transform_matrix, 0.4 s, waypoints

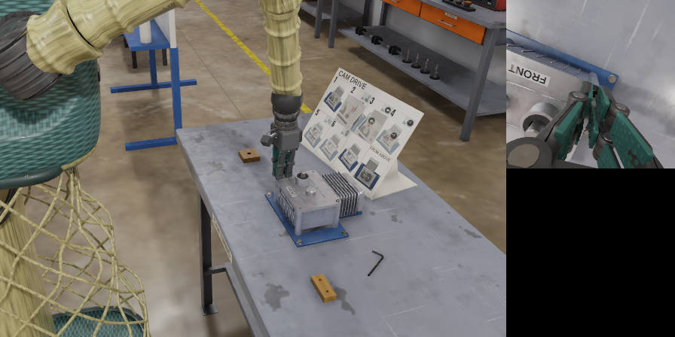R 680 -91 976, 0 1 -100, -18 98 1, 8. Base. Camera 260 -1306 1757, 22 83 -52, 97 -25 3
matrix: -0.984 -0.176 0.003 0.680 -0.176 0.984 0.007 -0.091 -0.004 0.007 -1.000 0.976; gripper: 0.008
base: 0.000 0.000 0.000

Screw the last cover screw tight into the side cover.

matrix: -0.998 0.067 0.003 0.680 0.067 0.998 0.002 -0.094 -0.003 0.002 -1.000 0.976; gripper: 0.000
